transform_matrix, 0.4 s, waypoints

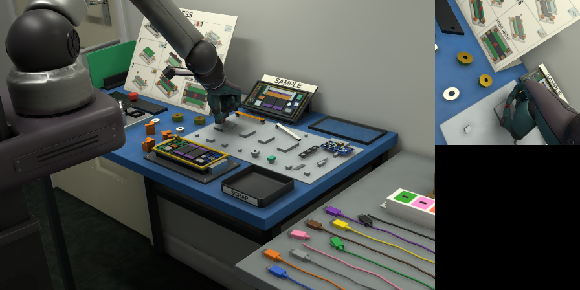R 569 185 13, 2 -10 -99, 84 54 -4, 2, tips 17 35 106, 18 57 108, 7 45 63, -10 42 56, -22 41 51. Base. Camera -308 -952 617, 54 73 -42, 78 -63 -8
matrix: -0.541 0.841 0.021 0.569 0.836 0.540 -0.100 0.185 -0.096 -0.037 -0.995 0.013; gripper: 0.002; thumb: 0.017 0.035 0.106; index: 0.018 0.057 0.108; middle: 0.007 0.045 0.063; ring: -0.010 0.042 0.056; little: -0.022 0.041 0.051
base: 0.000 0.000 0.000

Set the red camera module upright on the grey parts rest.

matrix: -0.536 0.826 -0.174 0.568 0.802 0.562 0.200 0.187 0.263 -0.032 -0.964 0.014; gripper: 0.000; thumb: 0.018 0.039 0.104; index: 0.019 0.052 0.105; middle: 0.007 0.044 0.064; little: -0.021 0.041 0.051
